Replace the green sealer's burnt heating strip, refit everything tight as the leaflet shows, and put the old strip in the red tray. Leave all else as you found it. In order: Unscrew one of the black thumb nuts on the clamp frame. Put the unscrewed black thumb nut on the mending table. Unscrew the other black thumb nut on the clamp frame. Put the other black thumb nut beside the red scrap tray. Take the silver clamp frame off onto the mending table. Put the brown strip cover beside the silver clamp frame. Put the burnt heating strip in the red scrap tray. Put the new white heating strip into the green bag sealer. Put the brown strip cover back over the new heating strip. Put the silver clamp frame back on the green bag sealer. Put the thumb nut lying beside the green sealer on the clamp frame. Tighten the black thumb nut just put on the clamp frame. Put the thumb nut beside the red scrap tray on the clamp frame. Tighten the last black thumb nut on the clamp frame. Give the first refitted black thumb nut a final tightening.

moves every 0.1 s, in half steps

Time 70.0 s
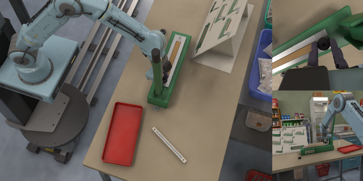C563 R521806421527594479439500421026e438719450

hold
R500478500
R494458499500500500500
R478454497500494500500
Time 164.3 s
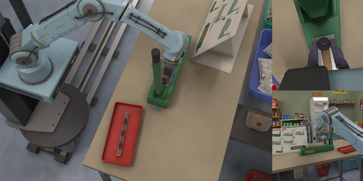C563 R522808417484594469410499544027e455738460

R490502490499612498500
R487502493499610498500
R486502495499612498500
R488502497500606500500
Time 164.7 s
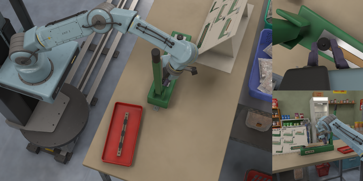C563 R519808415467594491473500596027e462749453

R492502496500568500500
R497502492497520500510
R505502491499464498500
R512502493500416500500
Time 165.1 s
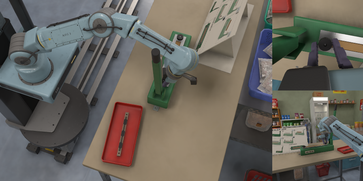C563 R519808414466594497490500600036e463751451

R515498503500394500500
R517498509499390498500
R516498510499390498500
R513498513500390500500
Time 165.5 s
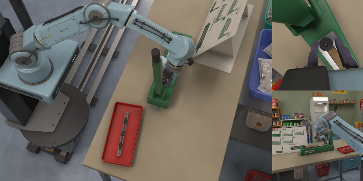C563 R522808415479594473420500561037e458743458

R508498517500392500500
R505500519499390498500
R502498519499390498500
R498498517500392500500
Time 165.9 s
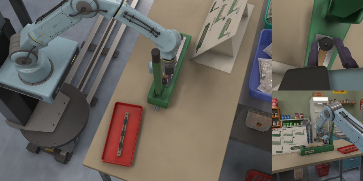C563 R523808419506594467402500481037e448729459

R493498513500390500500
R490498510499396498493
R491498505499432498500
R494498499500480500486
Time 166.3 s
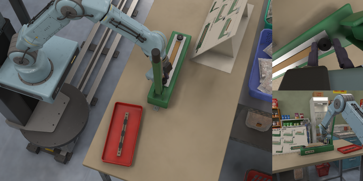C563 R521808421527594478437500422030e439720448

R501502494501536502500
R505500491500582500500e533528545
R506502488500604500500e543542552
R503502488500612500494e549552546
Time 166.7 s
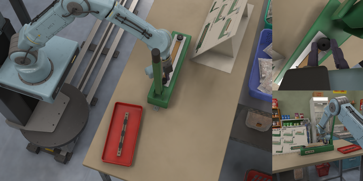C563 R522808419513594469408499460027e444725456

R499502486500614500500e550560532
R498502484500610497500
R495502487499612498500
R492502486499612498500
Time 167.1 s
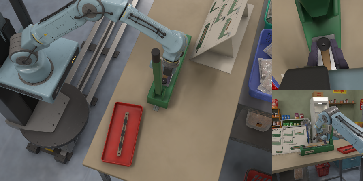C563 R522808417485594469409499542026e455738460

R489502489499612498500
R487502490499612498500
R485502494500612500500
R486502495498608501500
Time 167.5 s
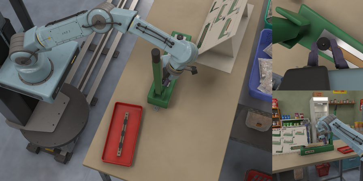C563 R520808415467594491471499596026e462749453

R491502495498574501500
R495502491498526501511
R503502490499468498500
R511502491499420498500
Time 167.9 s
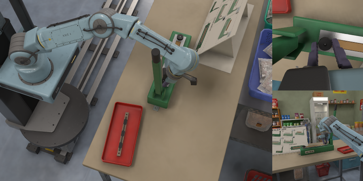C563 R519808414466594498492500600035e463751451

R515498503500396500500
R518498506498390501500
R516500510497390500500
R512500516499390498500
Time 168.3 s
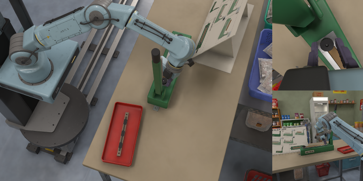C563 R522808415479594473422500562037e459743458

R508498517500392500500
R505498516500390500500
R502498516500390500500
R498498517500390500500
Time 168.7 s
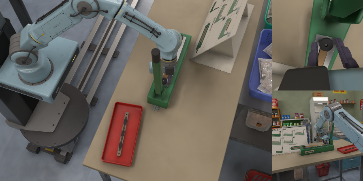C563 R523808418502594466400500494037e449729459

R495498517500390500500
R490498513499394498493
R489498506500428497500
R493498498502476499486
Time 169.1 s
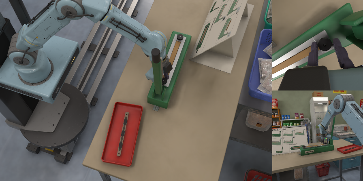C563 R521808421527594478437500422030e439720448

R501502494500532500500
R505502491500580500500
R506502488501604502500
R503502488501608502494e550552542
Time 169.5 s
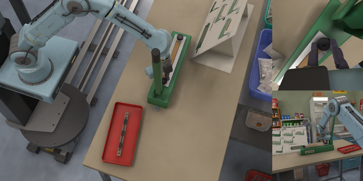C563 R522808419514594469409500459027e444725457

R502502486500612500500e549558527
R499502486499612498500
R495502487499614498500
R493502488499612498500
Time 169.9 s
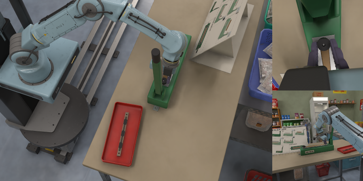C563 R522808417486594469408499540026e455738460

R491502489500612500500
R488502491499612498500
R488502494497612500500
R488502497498610501500
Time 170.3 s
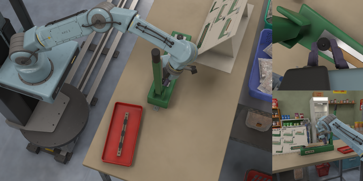C563 R519808415467594490468499595026e462749454

R492502499498580501500
R497502500497534500500
hold
hold
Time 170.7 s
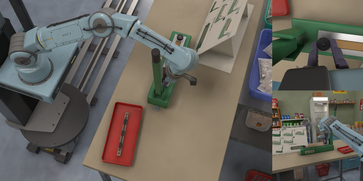C563 R518808415466594501503500600026e463751451

R501502494500502500511
R501502492500494500500
R507500492497454500500
R514498499497412500500
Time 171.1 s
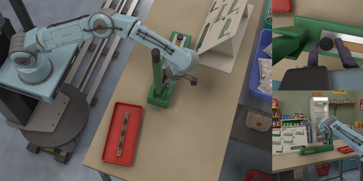C563 R519808414466594496489500599037e463751451

R517498505500392500500
R516500508500390500500
R514500512499392498500
R511500514500392500500
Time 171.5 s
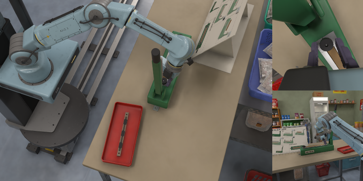C563 R522809415480594473419500559037e458743459

R507498515500392500500
R505498516499392498500
R502498519499390498500
R498498517500390500500
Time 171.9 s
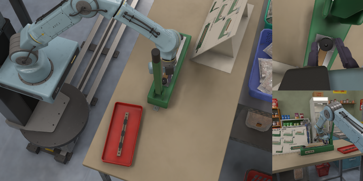C563 R523809419507594467402500479037e448729459

R494498515500390500500
R490498510499400498493
R491498505499438498500
R495498497500486500487
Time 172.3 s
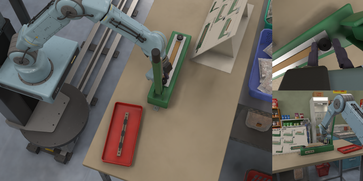C563 R521808421527594478438500422030e439720448

R502500493501542502500
R505500491500586500500
R506500488500606500500
R503502488500610500494
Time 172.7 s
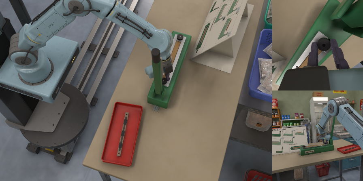C563 R522808419515594469411499454027e445726458

R499502486499610498500e548558523
R497502487499612498500e549560507
R495502487499612498500e549564497
R493502488499612498500
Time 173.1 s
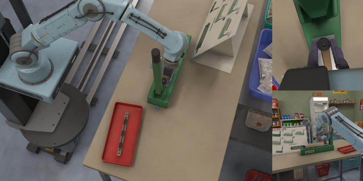C563 R522808416484594469410499544027e456739460

R490502490499612498500
R489502493499612498500
R488502494499612498500
R488502497499606498500
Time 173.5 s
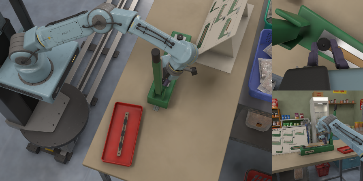C563 R519808415467594491473499596027e463750454

R493502495499570498500
R498502491500520500510
R507502489498464501500
R513500495499416498500
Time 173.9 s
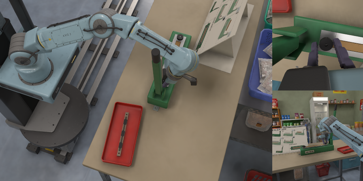C563 R519809413465594497490499600037e463752451

R518498506499394498500
R516498508499390498500
R515500509500390500500
R512498516500392500500
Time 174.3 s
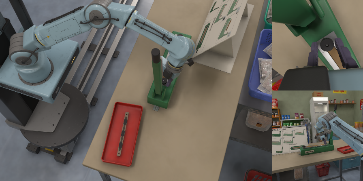C563 R522809415479594473420500560037e459743458

R509498518499392498500
R505500519499390498500
R501498517500390500500
R500498516500392500500
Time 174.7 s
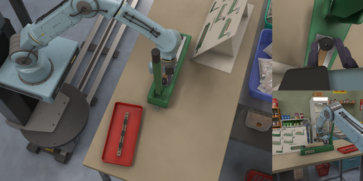C563 R523809419506594467402500481037e448729459

R493498513499392498500
R489498511499396498493
R491498505500434500500
R496498498500482500486
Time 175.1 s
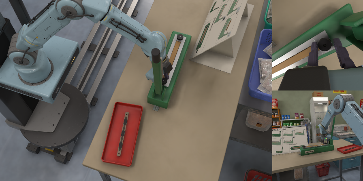C563 R522808421526594478435500424034e439720448

R501502494500536500500
R504502492500582500500
R504502489500606500500
R503502488500610500494
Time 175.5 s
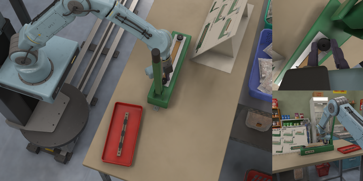C563 R522808419513594468408499460027e445725457

R500502487500612500500
R497502487500612500500
R496502488499612498500
R494502489499612498500
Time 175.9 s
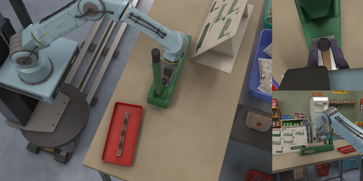C563 R522808416484594469410499543027e456739461

R491502492499612498500
R489502493499612498500
R489502496499612498500
R490502497499608498500
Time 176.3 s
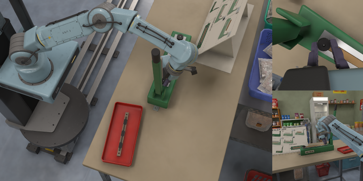C563 R519808415467594491471499596027e463750454

R493502495499574498500
R499502493497528500510
R508502491497470500500
R513502495500420500500
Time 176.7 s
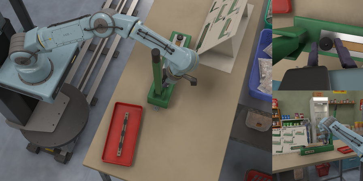C563 R519809414466594497492500600037e464752452

R517498505500396500500
R516498508500390500500
R514498512499392498500
R513498513499392498500
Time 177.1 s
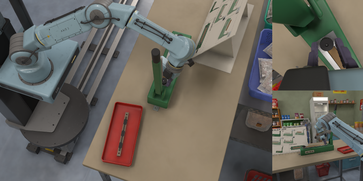C563 R522809415478594473422500563037e459744459

R510500515500390500500e456434512
R505498516500390500500e451432495
R502498519500390500500
R499498518499392498500
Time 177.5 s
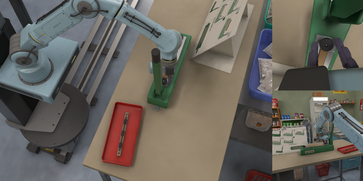C563 R524809418505594466401499483037e449730459

R494498515499390498500
R489498511500394500500
R492498506500430500500
R497498502502472499500
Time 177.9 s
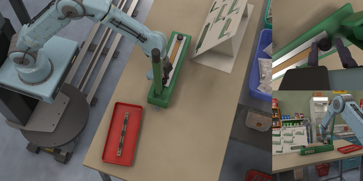C563 R522809421525594477435499424037e439720449

hold
R499500498500502500500
hold
R500500500500502500493
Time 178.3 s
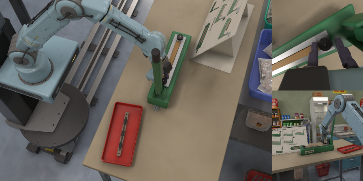C563 R522809421527594479439500421037e439720448

R499500498
R498500497500504500487
R499500493500536500500
R504500492500578500500
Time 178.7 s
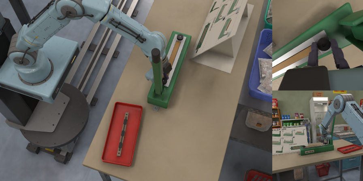C563 R521809420524594476430500429027e440721451

R505500486500602500500
R502500486500608500494
R499500486500610500500
R497500487500610500500
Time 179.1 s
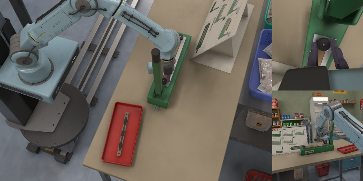C563 R522808418499594466400500501026e450732461

R495500487500610500500
R493500488500610500500
R489500489500612500500
R488500491500610500500
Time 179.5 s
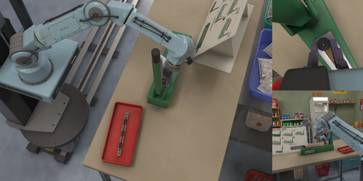C563 R521808416474594478434500575026e460745459

R488500494500608500500
R486500495500608500500
R491500495500576500500
R495500491500530500511
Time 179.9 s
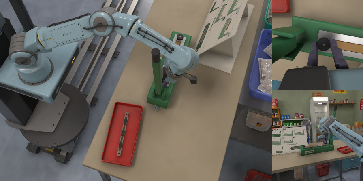C563 R518809415466594501501500600026e464752452

R503500490498474501500
R511500491500422500500
R517500502500396500500
R518500506500390500500
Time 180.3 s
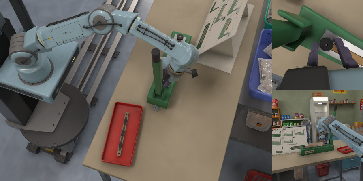C563 R520809414469594485456500590037e462750455

R515500509500390500500
R513498513499390498500
R508498517499390498500
R505498516500392500500
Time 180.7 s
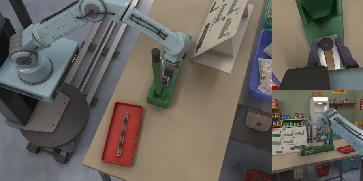C563 R523809416491594467404500527037e455738461

R502498519500390500500
R499498518499390498500
R494498515499390498500
R490498510500394500493
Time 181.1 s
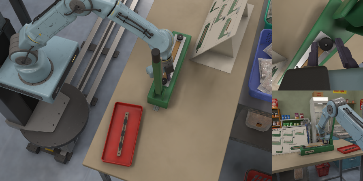C563 R523809420518594471416500446037e443724456

R489498506500426500500
R493498501500470500486
R499502496500526500500
R505502491500576500500e529526543
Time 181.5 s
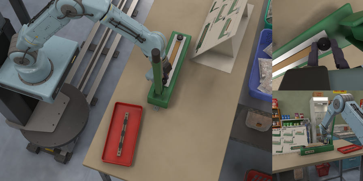C563 R521808420525594476431500427027e440721451

R506502488500600500500e542542551
R505502486500610500494
R500502484500612500500
R499502486500612500500
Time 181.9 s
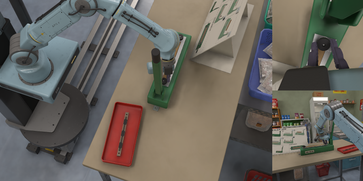C563 R522808418504594466401499487026e450731461

R495502487499612498500
R493502488499612498500
R491502489499612498500
R488502491499612498500
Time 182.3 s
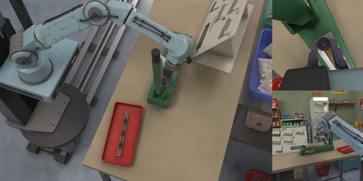C563 R521808416477594474424499565026e460745459

R488502494499612498500
R486502495499612498500
R491502495498582501500
R495502491498538501511
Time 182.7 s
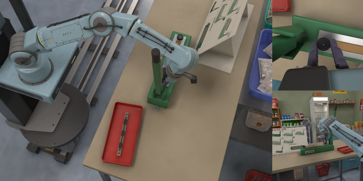C563 R519808415466594499495499600026e464752452

R503502490497482500500
R511502491499430498500
R517500502500398500500
R518498506500390500500
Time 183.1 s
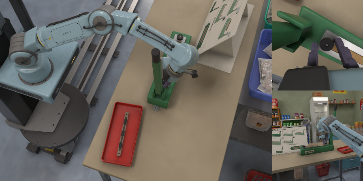C563 R520809414469594486458500591037e462750455

R516498510499392498500
R512498516499390498500
R508498517500390500500
R507498515500390500500
